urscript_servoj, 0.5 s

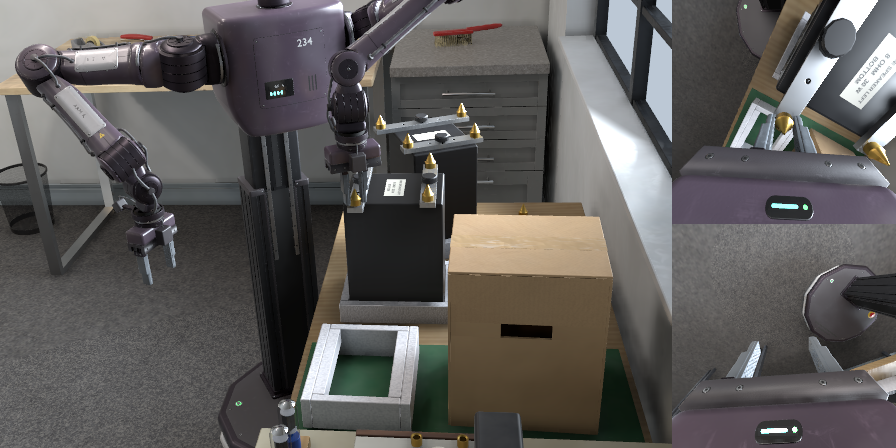R joints 80 113 -122 137 -56 -25 -115, 179 -369 890, 0 1 -100, -63 77 0, 70. L joints 124 18 -121 128 -55 14 11, 327 50 1029, 0 0 -100, 10 100 0, 25. Torso joints 811. Base. Camera 1831 -561 1790, -84 31 -45, 38 92 -7
servoj([1.3933, 1.9805, -2.1286, 2.3873, -0.9734, -0.4435, -2.0107]) # right
rq_move(92) # right
servoj([2.1602, 0.3061, -2.1123, 2.2411, -0.9628, 0.2411, 0.1876]) # left
rq_move(197) # left
set_torso([0.811])
set_base([0.000, 0.000, 0.0000])

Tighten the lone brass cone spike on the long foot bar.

servoj([1.3937, 1.9834, -2.1253, 2.3892, -0.9772, -0.4418, -2.0104]) # right
servoj([2.2659, 0.2493, -2.2032, 2.2557, -0.8277, 0.2743, -0.8494]) # left
rq_move(216) # left
set_torso([0.810])
set_base([0.000, 0.000, -0.0001])
